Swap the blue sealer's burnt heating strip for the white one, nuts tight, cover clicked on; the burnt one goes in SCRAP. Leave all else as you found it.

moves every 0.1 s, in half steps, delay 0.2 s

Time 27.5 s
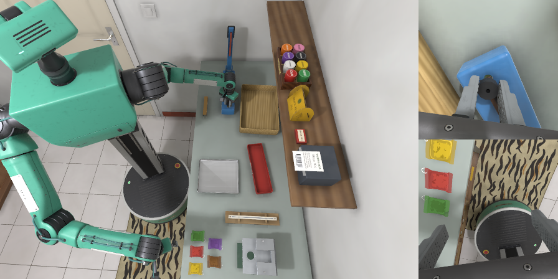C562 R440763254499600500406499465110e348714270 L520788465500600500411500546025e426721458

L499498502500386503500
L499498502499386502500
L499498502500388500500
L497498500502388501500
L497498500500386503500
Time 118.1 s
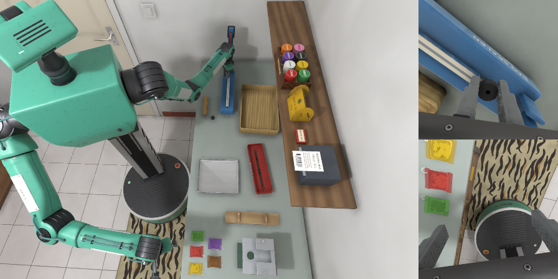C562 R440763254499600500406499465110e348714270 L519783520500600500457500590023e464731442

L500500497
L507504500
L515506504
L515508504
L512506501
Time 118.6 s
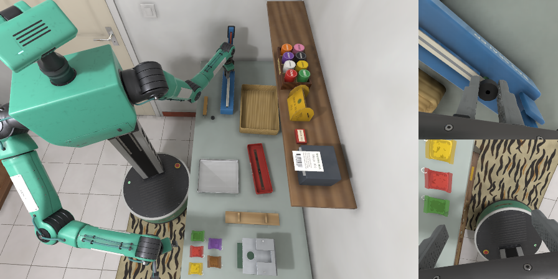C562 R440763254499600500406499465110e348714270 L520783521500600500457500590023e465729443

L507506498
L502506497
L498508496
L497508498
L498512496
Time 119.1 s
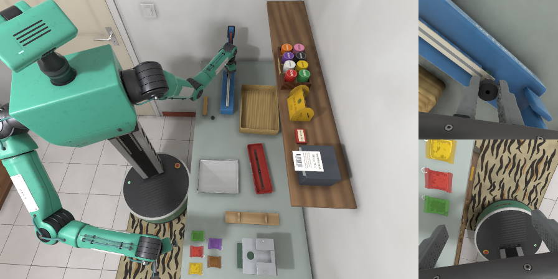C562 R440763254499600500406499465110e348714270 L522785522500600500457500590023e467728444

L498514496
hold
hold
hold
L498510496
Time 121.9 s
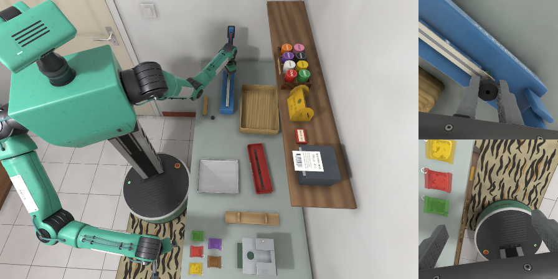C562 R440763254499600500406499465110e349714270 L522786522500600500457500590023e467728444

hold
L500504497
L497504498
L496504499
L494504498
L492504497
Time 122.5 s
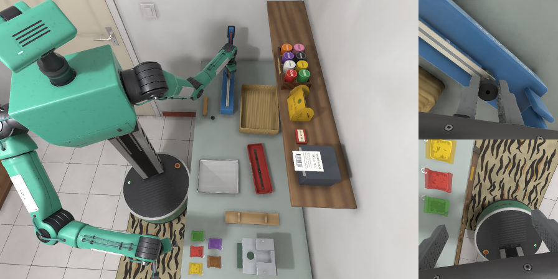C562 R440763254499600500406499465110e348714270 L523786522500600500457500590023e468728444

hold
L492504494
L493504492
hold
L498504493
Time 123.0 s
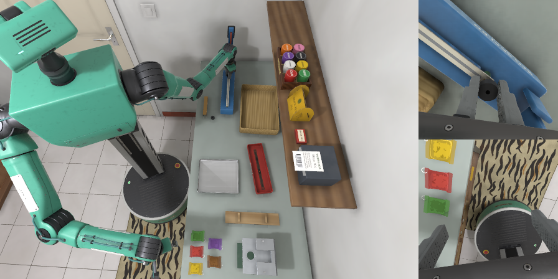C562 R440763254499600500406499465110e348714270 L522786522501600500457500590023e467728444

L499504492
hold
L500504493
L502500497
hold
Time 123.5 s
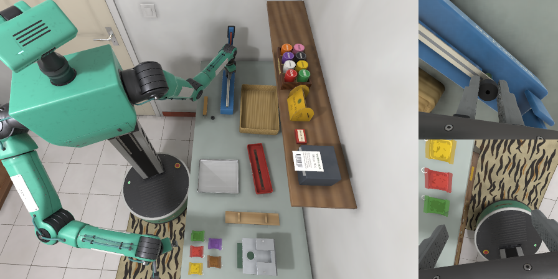C562 R440763254499600500406499465110e348714270 L522786522500600500457500590023e467729443

L503498500
hold
L503498502
L500500503
L499504502
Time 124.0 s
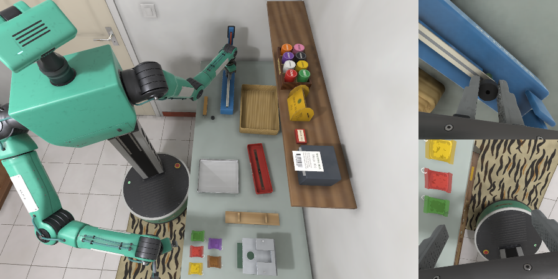C562 R440763254500600500406499465110e348714270 L522786522500600499457501590023e467728444

L498508499
hold
hold
L498502499
L498504499501508498500
L498506499501546498500
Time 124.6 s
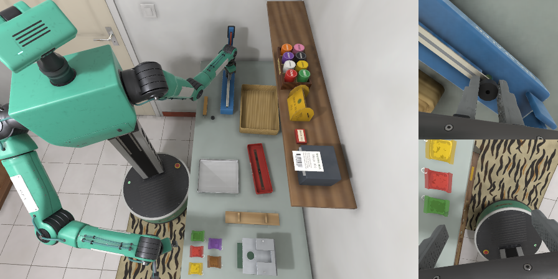C562 R440763254499600500406499465110e348714270 L522787522500600499457500590023e467728444

L498506499501588498500
L498506499501610498500
L498506499501614498500
L500506497501616498500
L500506497501614498500
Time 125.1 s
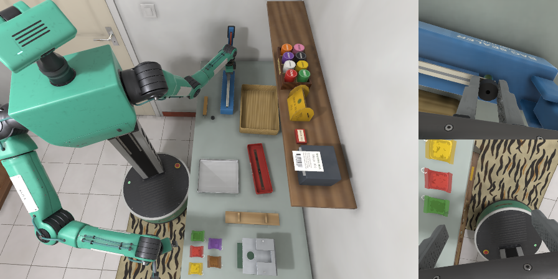C562 R440763254499600500406499465110e348714270 L522787522500600500518500598023e462726449

L498506496501616498500
L498506496501614498500
L499506494501616498500
L498506493500616500500
L498506493500614500500
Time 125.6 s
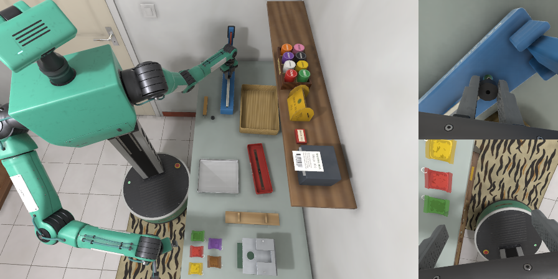C562 R440763254499600500406499465110e349714270 L522787523500600500594500535023e455722455

L498506493500616500500
L496506492501616498500
L496506492501616498500
L495506494500614500500e512478517
L495504494500614500500
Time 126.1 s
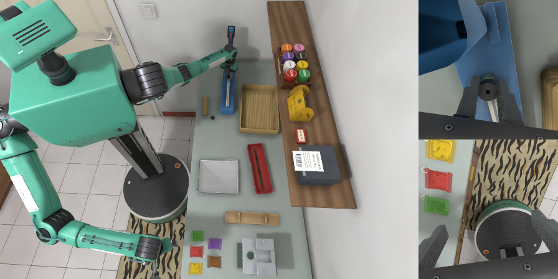C562 R440763254499600500406499465110e348714270 L523787523500600501577500436023e451717461

L493504492500616500500
L493504492500614500500
L493504492500614500500
L492504494500616500500
L494504495500616500500
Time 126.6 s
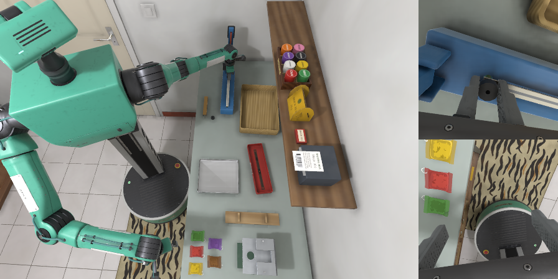C562 R440763254499600500406499465110e348714270 L523787522500600500485500401023e448712466

L494504495500614500500e520482510
L494504495500616500500e518484509
L494504495500608500510e518484509
L495504496501568498500e519488505
L497502498501526498500
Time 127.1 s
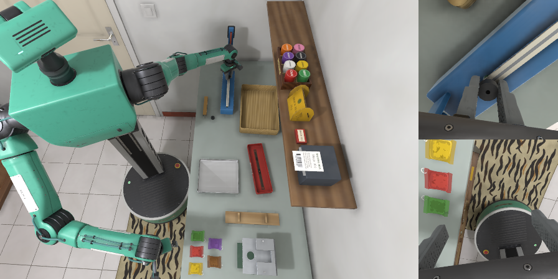C562 R440763254499600500406499465110e348714270 L523787522500600500407500462023e447707469

L497498498500506500500
L496498495500494500500
L498498496500456500500
L498498496500414500500
L498500496500394500500
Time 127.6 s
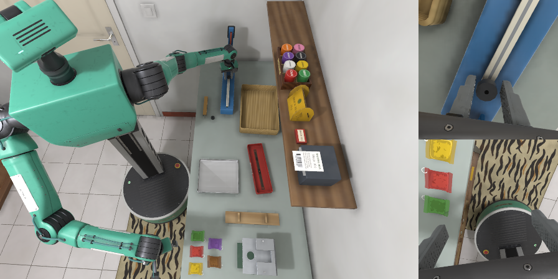C562 R440763254499600500406499465110e348714270 L522788522500600500403500477033e447707469

L498500496499390502500
L498500496499390502500e533518483
L500500497502390501500
L499500494502390501500
L498498496500390500500
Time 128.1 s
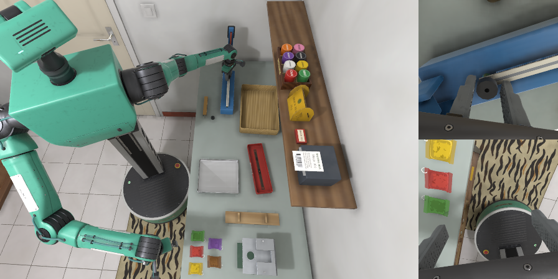C562 R440763254499600500406499465110e348714270 L522788522500600500463500407033e448712465

L498500496499390502500
L498500496499388502500
L500500497500390500500
L498498496500390500500e537514481
L498498496500390500500
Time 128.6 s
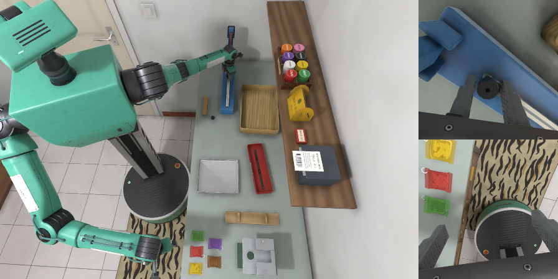C562 R440763254499600500406499465110e348714270 L522788522500600500559500419033e450717461

L499500494500390500500
L500500497502390501500
L500498497502390501500
L498500496500390500500
L497500498500390500500
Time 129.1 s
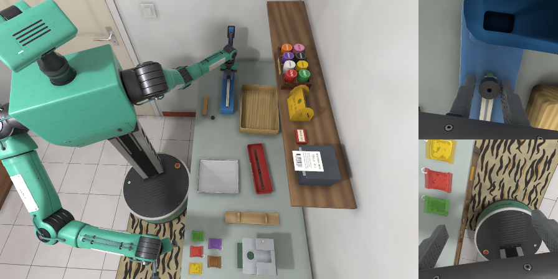C562 R440763254499600500406499465110e348714270 L522788522500600500600500507033e455722455

L498500496499390502500
L500498497500390500500
L500498497500390500500
L498500496500390500500
L498500496500390500500
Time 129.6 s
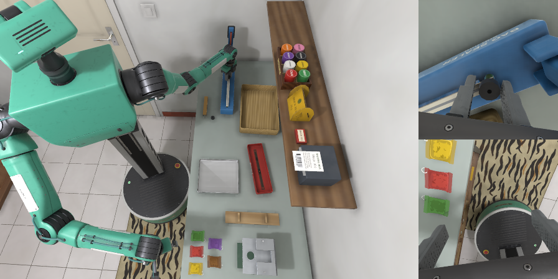C562 R440763254499600500406499465110e348714270 L522788522500600500548500588033e460726450

L498498496502390501500
L498498496500390503500
L498500499500398500500
L500500497500434500500
hold
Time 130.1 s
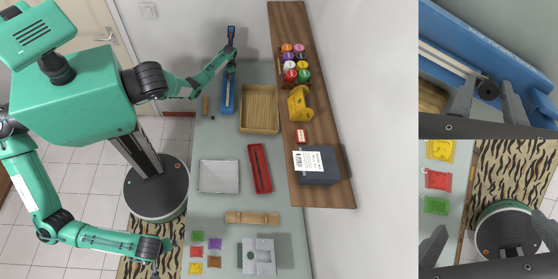C562 R440763254499600500406499465110e348714270 L522788522500600500452500588033e467728444

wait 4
L497498498
hold
hold
L498498496
hold
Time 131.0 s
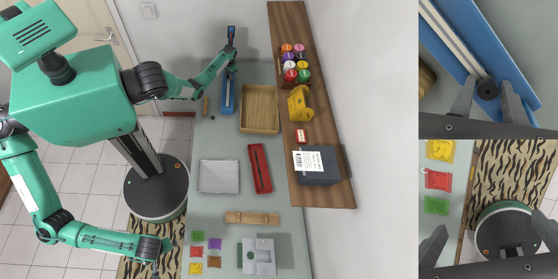C562 R440763254499600500406499465110e348714270 L522788522500600500436500577033e468728443

Le518488509
L498498496
L498494496
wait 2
L498500496500498500467
hold
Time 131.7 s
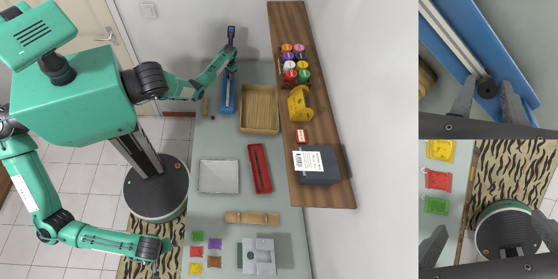C562 R440763254499600500406499465110e348714270 L522787522500600500436500577033e469729442

hold
hold
L497500498500508500500
L497500498500546500500
L497500498503586500500
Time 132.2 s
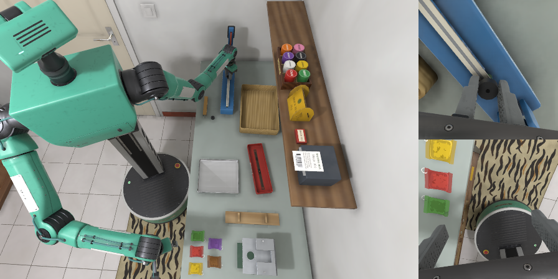C562 R440763254499600500406499465110e348714270 L522787522500600500436500577025e469729442

L498500496501606498500
L498500496501610498500
L498500496501608498500
L498500496500610500500
L499500494500610500500
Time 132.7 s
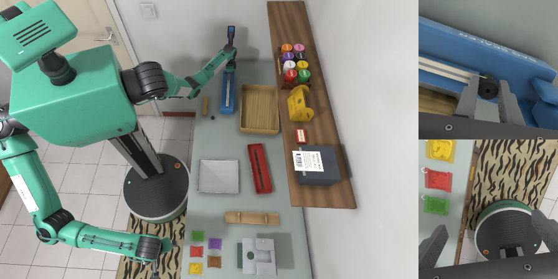C562 R440763254499600500406499465110e348714270 L522787522500600500512500599025e461727448

L498500493501612498500
L498500493501610498500
L498500493501610498500
L496500492500610500500
L496500492500610500500
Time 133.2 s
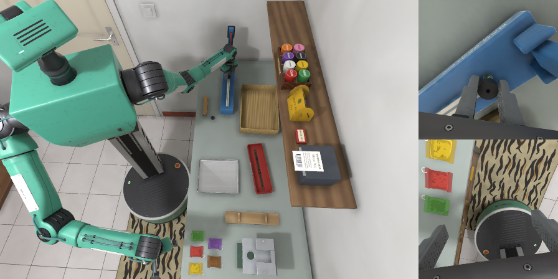C562 R440763254499600500406499465110e348714270 L522787522500600500590500544025e455723455

L494500491500610500500
L494500491500610500500
L494500491500612500500
L494500491500610500500e512476517
L493500490500610500500e515478517
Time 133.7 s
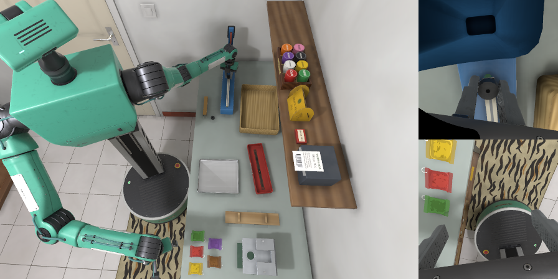C562 R440763254499600500406499465110e348714270 L523787522500600500585500448025e450718461

L492500491499608502500e514476518
L492500491499610502500
L492500491499612502500
L490500493499610502500
L492500494500610500500
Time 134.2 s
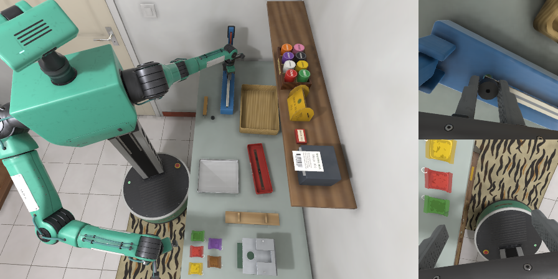C562 R440763254499600500406499465110e348714270 L523787522500600500501500400025e448713465

L492500494500610500500
L492500494502608501500
L492500494502610501500
L494500495500604500510e524486505
L494500495500566500508e523494500
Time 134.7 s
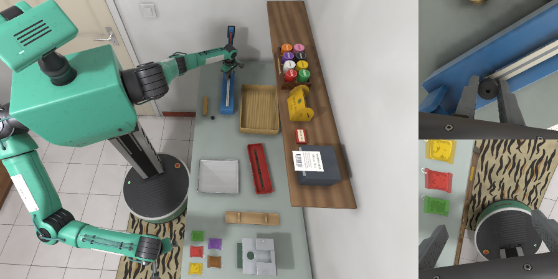C562 R440763254499600500406499465110e348714270 L523787522500600500416500445025e447707470

L496500495501524498500e523496500
hold
L500500497502492501500
L500500497502456501500
L500498497500416500500
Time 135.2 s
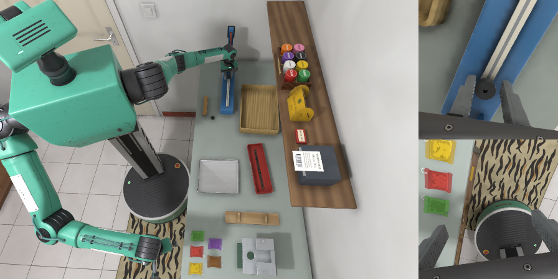C562 R440763254499600500406499465110e348714270 L522787522500600500402500481033e446706470

L498498496500392500500
L498498496500390500500
L498500496500390500500e532520481
L498500496499390502500
L498500496499390502500
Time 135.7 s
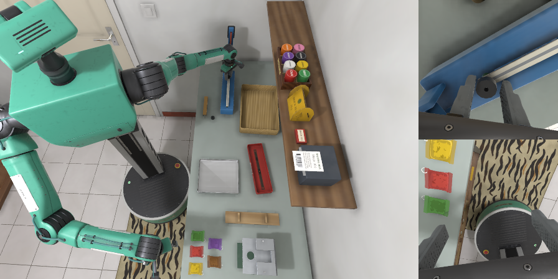C562 R440763254499600500406499465110e348714270 L522787522500600500446500416033e447711467

L500500497500390500500
L498500496500390500500
L498498496499388502500
L498498496499388502500e536516482
L498500496502390501500
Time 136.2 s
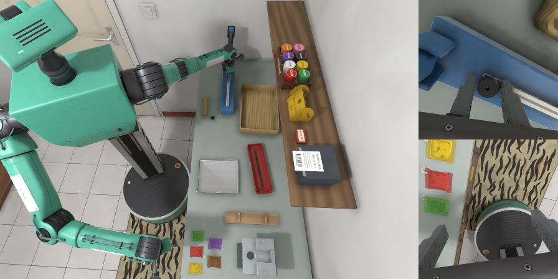C562 R440763254499600500406499465110e348714270 L522787522500600499551499414033e449716462

L498500496502390501500
L500498497500390500500
L500498497500390500500
L498500496500392500500
L498500496500392500500
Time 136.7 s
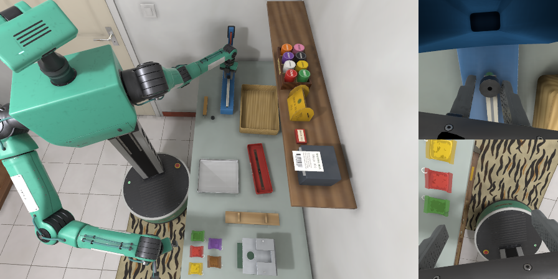C562 R440763254499600500406499465110e348714270 L522787522500600500599500488033e453721457

L500500497500390500500
L500498497499388502500
L498498496499388502500
L498500496502390501500e546502482
L498500496502390501500
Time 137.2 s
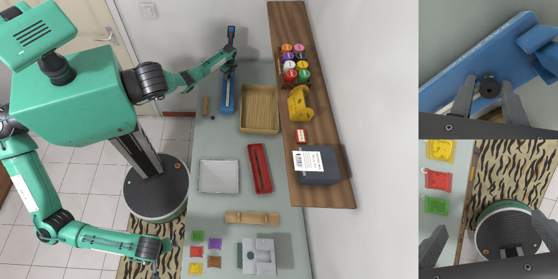C562 R440763254499600500406499465110e348714270 L522787522500600499564500577033e458725451

L498500496500390500500
L500498497500390500500
L500498497500392500500
L497500498502396501500
L497500498502434501500
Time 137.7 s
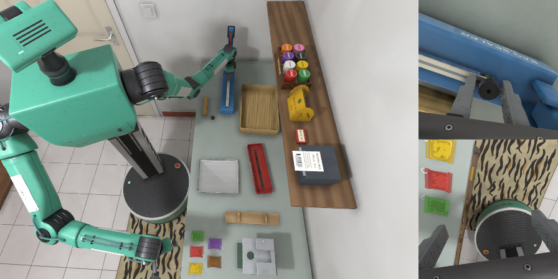C562 R440763254499600500406499465110e348714270 L522787522501600500469500595033e466728444

L498500496500476500500
L498498496500496500500
hold
hold
L498498499500500500467
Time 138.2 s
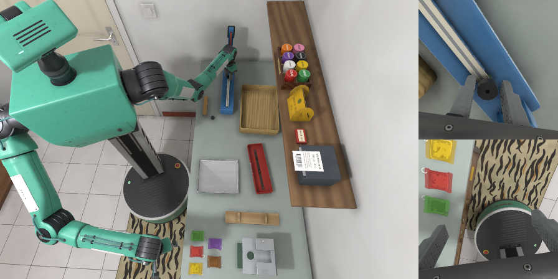C562 R440763254499600500406499465110e348714270 L522787522500600500434500576033e468729442

hold
hold
hold
L497500498502508501500
L497500498502546501500
L498500496501586498500
